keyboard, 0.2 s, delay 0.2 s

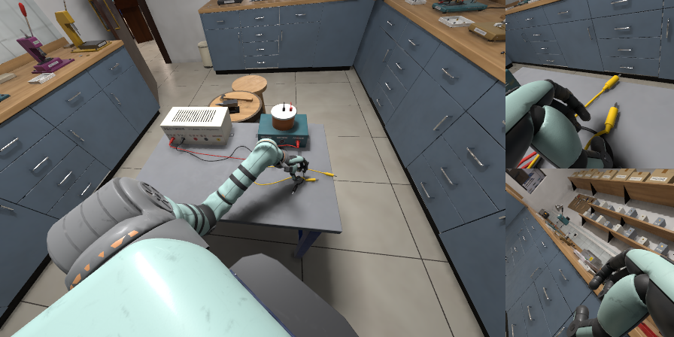R 550 396 17, 33 78 53, 56 -61 56, 14, tips 14 21 91, 14 58 92, 6 36 62. L 141 552 367, 34 88 -34, -71 0 -71, 14, tips 14 -21 91, 14 -58 91, 5 -37 62. Base. Head 40 47. Camera 589, -7 80 60, 100 9 0

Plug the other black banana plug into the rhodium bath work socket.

L> d1 f1 q12
